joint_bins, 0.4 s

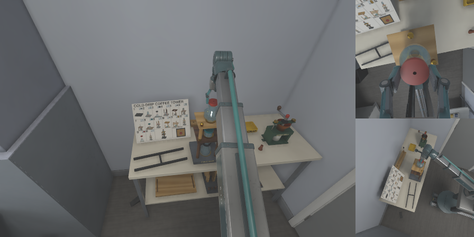R joints 9 112 125 125 0 -107 1, 721 -110 455, 10 -2 -99, -17 -99 0, 54. Torso joints 701. Camera 40 160 921, 76 -9 -64, -11 -99 0

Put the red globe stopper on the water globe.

128 126 127 127 128 130 128 121 128
